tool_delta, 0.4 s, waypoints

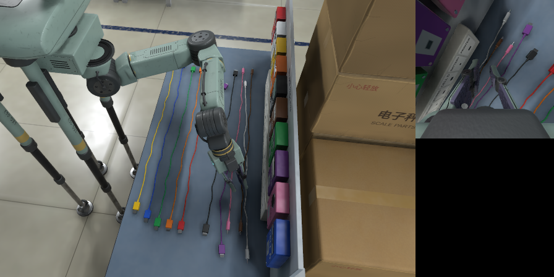R 93 845 411, 33 90 -27, -88 19 -43, 21. Base. Camera 975, 0 82 57, 100 0 0

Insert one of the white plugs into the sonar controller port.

R600566556476482548500
